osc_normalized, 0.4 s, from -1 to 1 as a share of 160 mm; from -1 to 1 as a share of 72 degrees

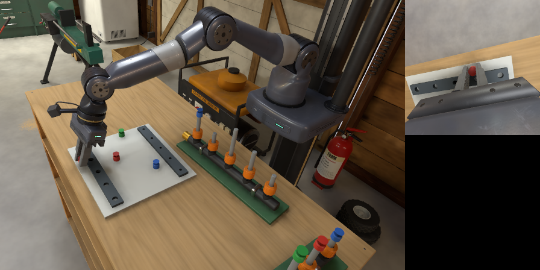R 796 -105 33, 34 2 -94, 6 -100 0, 18. Base. Camera 920 519 577, -53 -59 -60, -79 61 10

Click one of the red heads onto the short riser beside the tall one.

[-0.254, 0.131, 0.280, 0.003, 0.007, 0.043, 1.00, 0.000, 0.000, 0.000]
